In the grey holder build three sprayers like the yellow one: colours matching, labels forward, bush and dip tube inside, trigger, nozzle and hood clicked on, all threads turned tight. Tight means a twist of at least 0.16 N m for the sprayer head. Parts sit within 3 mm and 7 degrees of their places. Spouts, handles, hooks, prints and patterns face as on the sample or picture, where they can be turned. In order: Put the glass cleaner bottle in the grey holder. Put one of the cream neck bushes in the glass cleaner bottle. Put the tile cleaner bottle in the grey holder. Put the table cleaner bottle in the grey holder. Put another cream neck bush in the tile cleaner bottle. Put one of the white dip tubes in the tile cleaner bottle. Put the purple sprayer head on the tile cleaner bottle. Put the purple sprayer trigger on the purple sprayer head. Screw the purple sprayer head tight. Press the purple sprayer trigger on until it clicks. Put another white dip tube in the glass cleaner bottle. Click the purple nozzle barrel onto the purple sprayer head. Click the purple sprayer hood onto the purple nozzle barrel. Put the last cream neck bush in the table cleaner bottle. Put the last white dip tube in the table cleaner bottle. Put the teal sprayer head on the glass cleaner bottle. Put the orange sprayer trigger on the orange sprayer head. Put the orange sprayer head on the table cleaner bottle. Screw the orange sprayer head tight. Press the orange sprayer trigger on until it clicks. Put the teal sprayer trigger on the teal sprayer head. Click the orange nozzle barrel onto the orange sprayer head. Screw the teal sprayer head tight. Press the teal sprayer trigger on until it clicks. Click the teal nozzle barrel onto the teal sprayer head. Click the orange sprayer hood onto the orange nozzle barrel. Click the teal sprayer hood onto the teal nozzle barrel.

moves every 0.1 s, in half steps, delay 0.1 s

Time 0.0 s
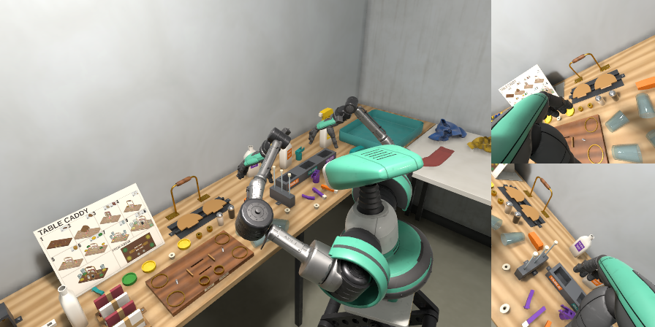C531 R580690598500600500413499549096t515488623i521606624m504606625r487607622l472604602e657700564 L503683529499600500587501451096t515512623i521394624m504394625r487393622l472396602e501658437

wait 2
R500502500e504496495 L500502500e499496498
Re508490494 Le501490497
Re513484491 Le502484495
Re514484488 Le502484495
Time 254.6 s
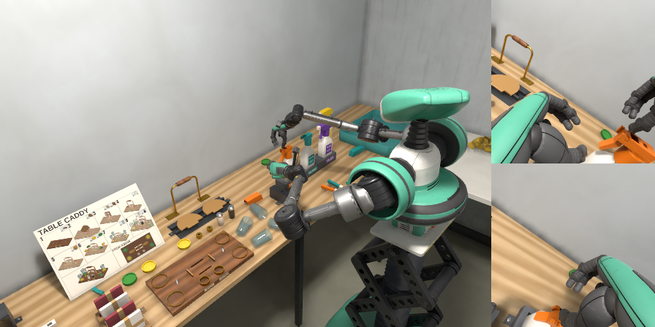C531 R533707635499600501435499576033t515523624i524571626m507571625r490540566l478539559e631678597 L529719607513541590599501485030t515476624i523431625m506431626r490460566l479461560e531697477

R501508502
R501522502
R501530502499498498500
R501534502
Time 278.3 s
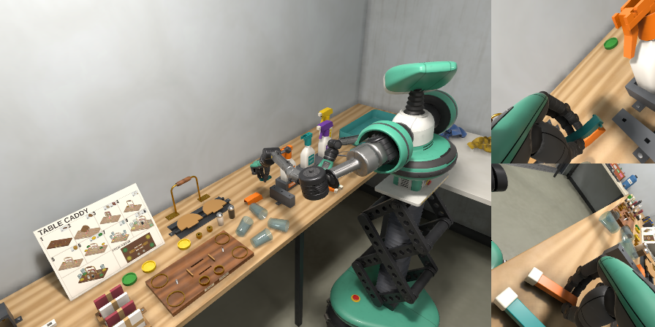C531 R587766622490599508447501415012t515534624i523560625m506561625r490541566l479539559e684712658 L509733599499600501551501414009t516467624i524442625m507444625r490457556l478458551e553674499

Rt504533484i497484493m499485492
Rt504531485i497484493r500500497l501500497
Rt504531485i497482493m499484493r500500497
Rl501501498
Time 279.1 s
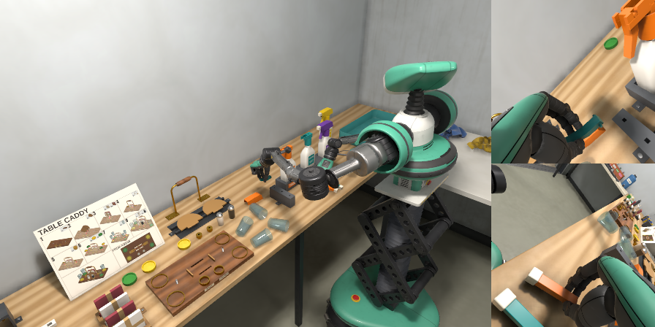C531 R587761622490599508445501416009t515536623i523559625m506560625r491540559l479539553e684711659 L509733599499600500551501414009t516467624i524442625m507444625r490457556l478458551e553674499

R474406507498538496500t503524490i498486494m499488494
R466392509498550496500t503523491i498487495m500489495r499501498l500501499
R461386512496556497500t503522491i498488495l500501499
R459384513497558499500r499501499
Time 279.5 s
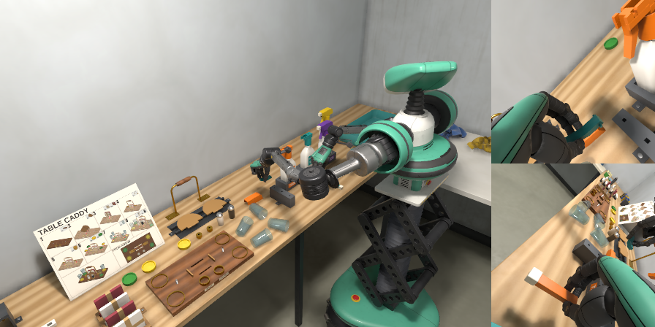C531 R580740624494599509421501439009t515535624i524559625m507560625r490542557l478541551e679706661 L509733599499600500551501414009t516467624i524442625m507444625r490457556l478458551e553674499

R459386513497560499500t503521492m499490495r500502499l500501499
R459386513495560498500
R459386513495560498500t503523490m498489494e436454500
R456398515496562500500e433450493
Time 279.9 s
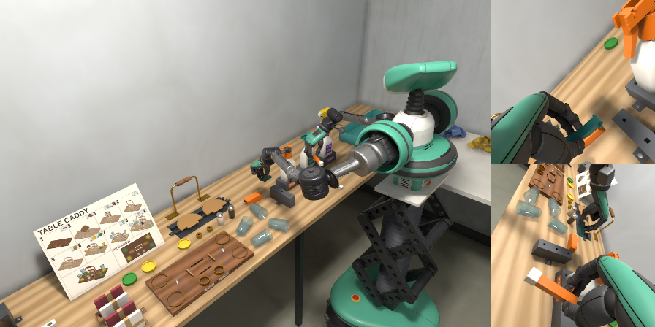C531 R572715627499600507402500478009t515535624i524559625m507560625r490543556l478542550e668699661 L509733599499600500551501414009t516467624i524442625m507444625r490457556l478458551e553674499

R449414516496564500500t503525489i497487495m499488494
R444436519496566502500t504528487i497485494m500487494
R441456521496566502500t504530486i497483493m500486493
R436478521496564502500
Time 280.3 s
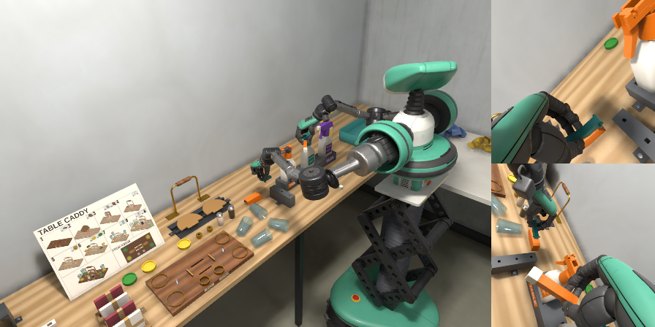C531 R561701631500600504403499525009t516535623i523559625m507560624r490543556l478542550e654690656 L509733599499600500551501414009t516467624i524442625m507444625r490457556l478458551e553674499

R434494522496564502500
R437508522497562504500e449458464
R441516521497556504500t503528488i497485494m498487494e457446471
R455516517499542503500e467450477
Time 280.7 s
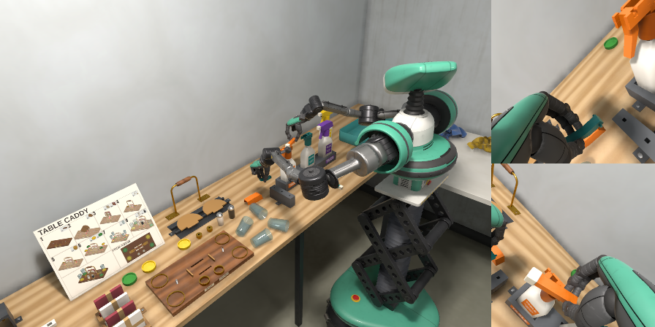C531 R547701635500600500423499564009t516535623i524559625m507560624r490543556l478542550e642681648 L509733599499600500551501414009t516467624i524442625m507444625r490457556l478458551e553674499

R470510512499528503500t503526488i497486494m498488494e477464483
R486506508501514502500t503525489e489482492
R495504503t503524490i498486495
Rt503526489i499485494
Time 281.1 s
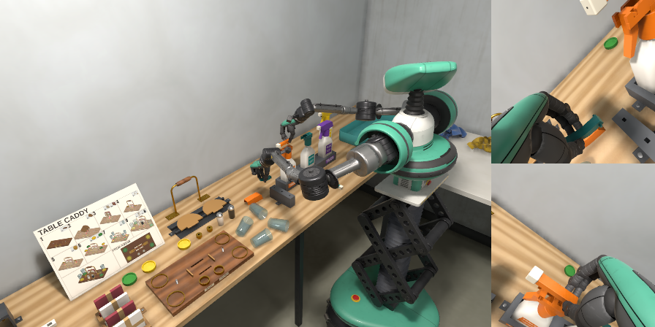C531 R543703636499600501432499574009t515535623i522560625m506559624r490543556l478542550e639676646 L509733599499600500551501414009t516467624i524442625m507444625r490457556l478458551e553674499

Rt503527488m500487494
hold
R503510501499500503500
R504520500497498504500t503525489m499488494e512506514
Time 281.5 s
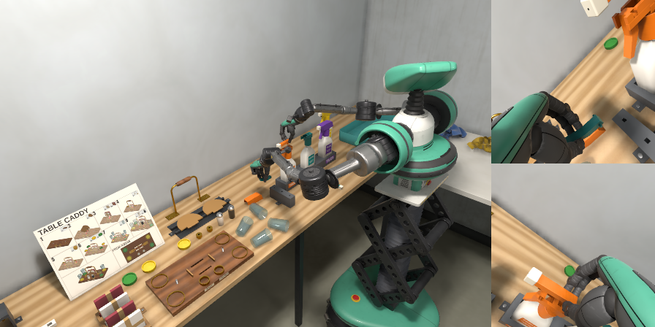C531 R543703636498600501432498574009t515535623i525559625m507560625r490543556l478542550e640677646 L509733599499600501551501414009t516467624i524442625m507444625r490457556l478458551e553674499

R503524501t503524490i497487495e509500513
R503518501e507496510
R500516500t503523490e503496505
R500518500e503496505
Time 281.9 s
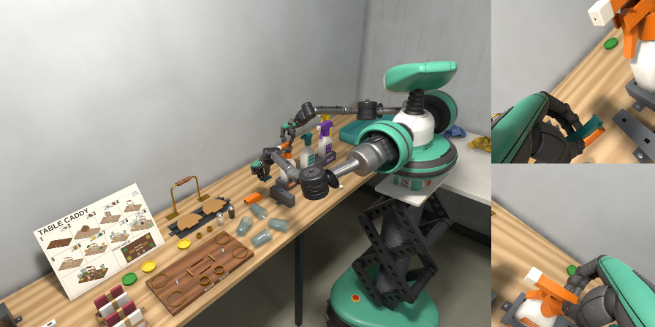C531 R544707636496600500432498573009t516535623i525559625m507560624r490543556l478542550e641676648 L509733599498600501551501414009t516467624i524442625m507444625r490457556l478458551e553674499

hold
Rt504527488i497485494m498487494
Rt504530487i496484494m498486494
Rt504531486i496484493m498486493
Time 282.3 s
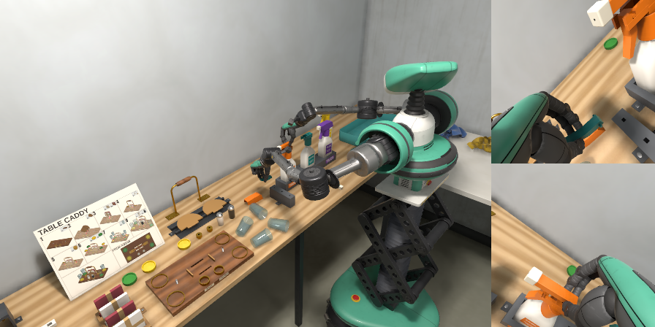C531 R543707636496600500432497573009t516535623i524559625m507559624r490543556l478542550e641675649 L509733599498600501551501414009t516467624i524442625m507444625r490457556l478458551e553674499

R500514500
R500502500e502488504
R501490502t505531485i498483493m499485493e501474506
R501490502e500478504
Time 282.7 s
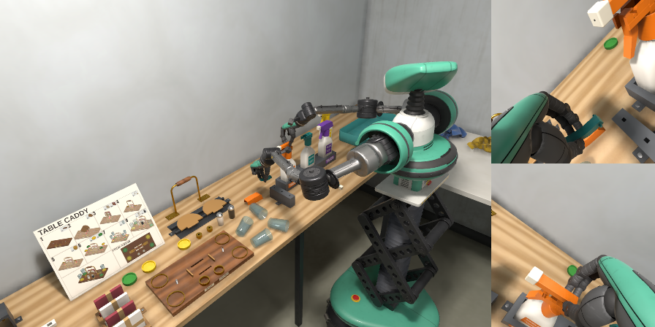C531 R543706636497600500432498573009t515535623i523559625m506559624r490543556l478542550e641673649 L509733599499600501551501414009t516467624i524442625m507444625r490457556l478458551e553674499

hold
R502496499t505530486m500486493
hold
Rt504528488i496485494m500487494
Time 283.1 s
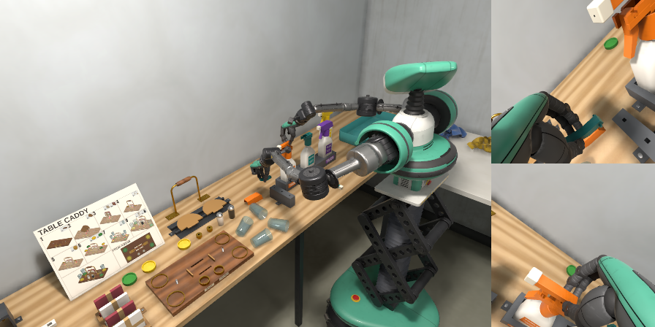C531 R544705636497600500432498573009t516535623i525559625m506559624r490543556l478542550e641671649 L509733599499600501551501414009t516467624i524442625m507444625r490457556l478458551e553674499

Rt504527488
R500500500i496486494m499488494
R500504500502504499500t503525489
R500510500503510496500m499489495e489490488
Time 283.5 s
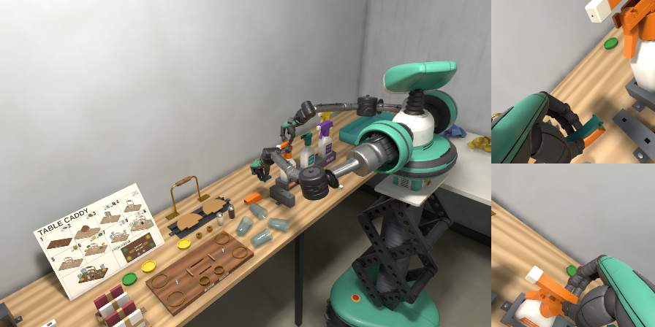C531 R543706636498600500433498574009t516535623i522559625m506559624r490543556l478542550e641671649 L509733599499600500551501414009t516467624i524442625m507444625r490457556l478458551e553674499

R500514500503510494500t503526488e488486486
R500514500503506496500t504528488i498484494m500488494e494488494
R500514500t504529487m500487494e497496499
Rt504530486i498483493
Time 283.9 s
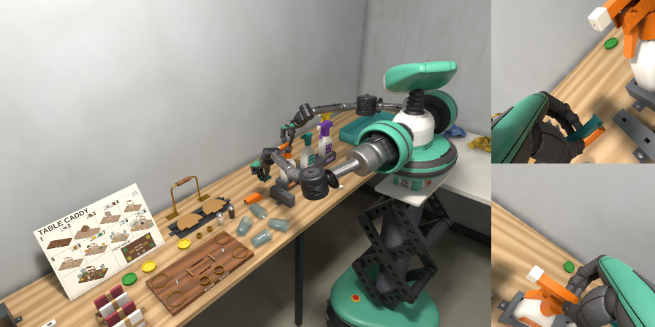C531 R543708636500600502436498577009t516535623i522560625m506559624r490543556l478542550e639669647 L509733599499600501551501414009t516467624i524442625m507444625r490457556l478458551e553674499

Rt503529487
hold
Rt503528487i499483493
R501508502499498498500
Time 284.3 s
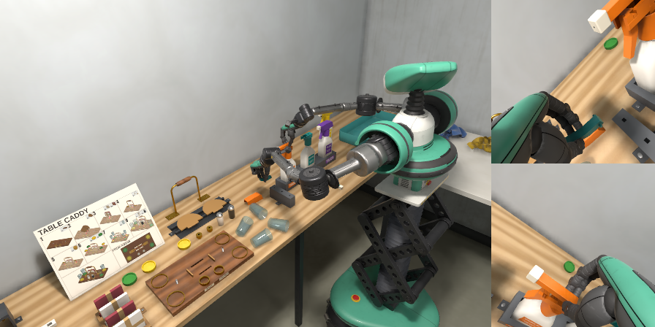C531 R543708636500600502436498577009t516535623i522559625m507559624r490543556l478542550e639669647 L509733599499600501551501414009t516467624i524442625m507444625r490457556l478458551e553674499

R501512502499496498500e505500504
R500516500500494500500t503527488i497484494m499488494e506494508
R500520500500490500500e508492511 Lt500485495
R500522500499490498500i497485494m499488495
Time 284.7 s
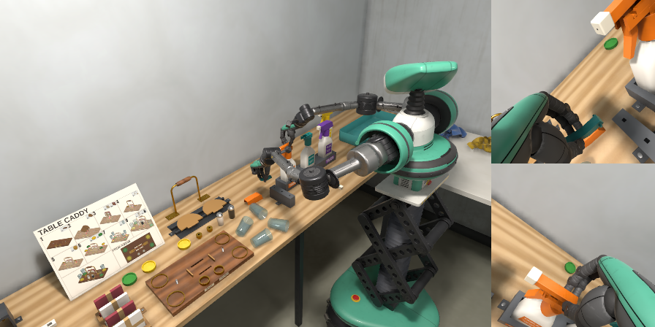C531 R543708636499600502433498574009t516535623i524559625m507559624r490543556l478542550e640667649 L509733599498600501551501414009t516467624i524442625m507444625r490457556l478458551e553674499

R501522502499492498500t502526489m499489495
R500520500
R500520500
Ri497487495
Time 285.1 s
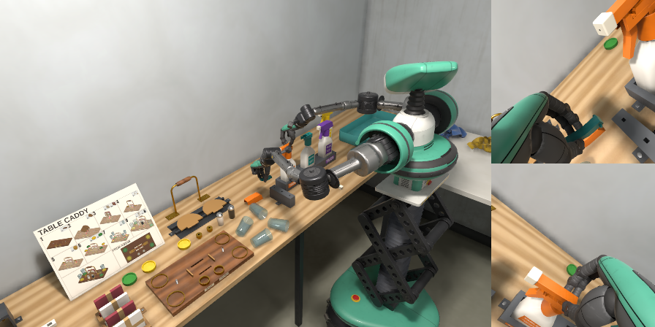C531 R543709637499600502431498572009t516535623i524559625m507559624r490543556l478542550e641667650 L509733599498600501551501414009t515467624i524442625m507444625r490457556l478458551e553674499

hold
hold
R500512500t502514496i499493498m499494498
R501504502t501500500i501500500m500499500e501488502
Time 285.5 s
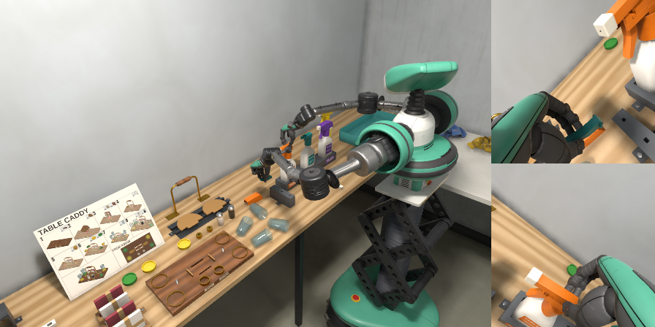C531 R543709636499600502431498572009t515535624i523559625m507559624r490543556l478542550e641667650 L509733598498600501551501414009t515467624i524442625m507444625r490457556l478458551e553674499

R500502500t500499500i501501500m500501500e501482502
R500500500499498498500t500499500i500502500m500502500e501484502
R502482499t500499500i500502500m500503500
R506458503500494500500t500498500i500503500m500503500
